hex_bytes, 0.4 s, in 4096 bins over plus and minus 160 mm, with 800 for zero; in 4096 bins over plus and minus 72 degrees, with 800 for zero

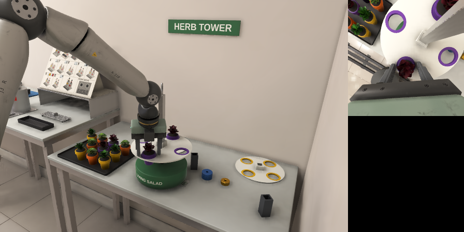R -77 413 744, -3 98 21, 99 0 14, 59. Base. Camera 560, 1 35 94, 100 -2 0

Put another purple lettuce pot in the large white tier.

80A7F975580080080077B800800800
